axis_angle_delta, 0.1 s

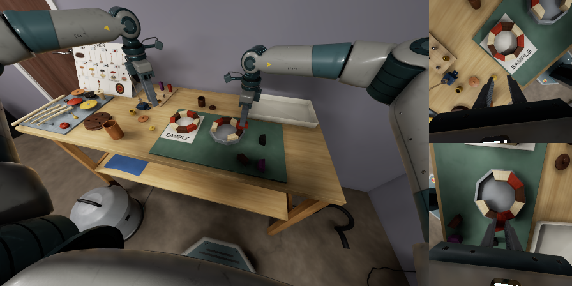R 652 -7 91, 0 0 -100, 99 -11 1, 23. L 610 390 174, -1 -1 -100, -65 -76 1, 39. Camera 133 18 520, 64 13 -75, 21 -98 0

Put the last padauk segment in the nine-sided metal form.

right position: -4.2 6.0 -0.3; rotation: 0.10 0.20 -0.97 3.1; gripper: 0.0
left position: 0.0 0.0 0.0; rotation: 0.98 -0.17 -0.13 0.1
